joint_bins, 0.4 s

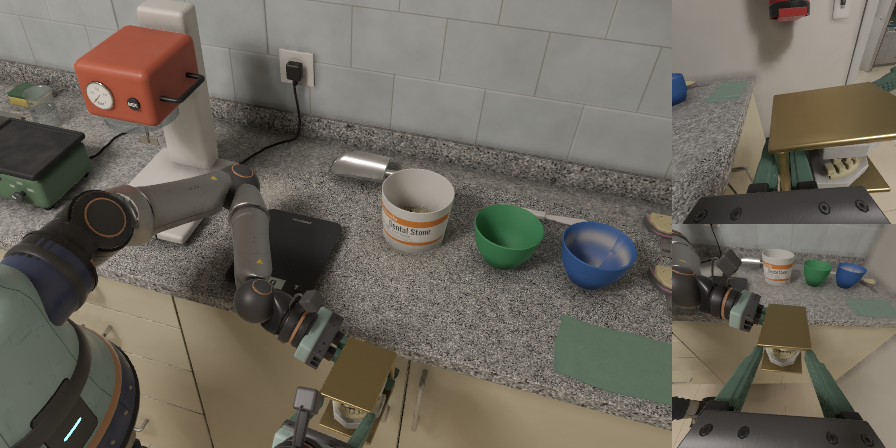R joints 69 15 -58 88 -91 61 -24, 480 126 116, 7 84 -54, 100 -8 0, 61. L joints 45 66 -61 133 1 -60 -102, 518 230 67, 95 -8 -31, -8 -100 1, 10. Torso joints 281. Camera 602 -279 829, -23 71 -67, 95 31 0

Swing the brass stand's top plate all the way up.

156 112 129 112 131 143 144 194 128 128 128 128 128 128 128 0 128
